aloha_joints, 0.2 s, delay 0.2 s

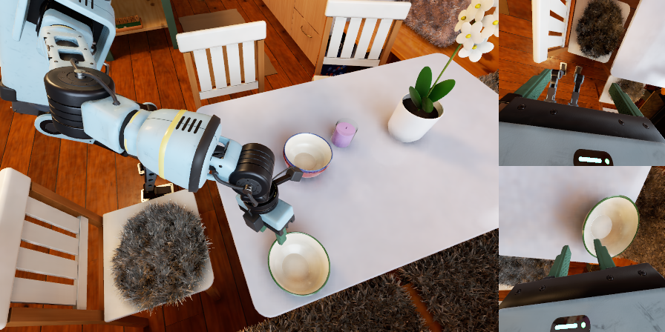R joints -9 100 20 55 101 -62 -59, 414 -810 832, 15 -24 -96, 48 -83 28, 44. L joints 149 1 -86 84 -64 97 -95, 427 -71 1056, 0 0 -100, 0 -100 0, 110. Torso joints 332. Camera 304 -981 1391, 18 53 -83, 95 -32 0
[2.594, 0.021, -1.502, 1.464, -1.117, 1.688, -1.653, 1.00, -0.164, 1.741, 0.346, 0.966, 1.764, -1.081, -1.028, 0.40, 0.332]

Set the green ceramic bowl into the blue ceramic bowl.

[2.594, 0.021, -1.503, 1.463, -1.117, 1.688, -1.654, 1.00, -0.244, 1.770, 0.359, 0.929, 1.830, -1.052, -1.054, 0.40, 0.332]
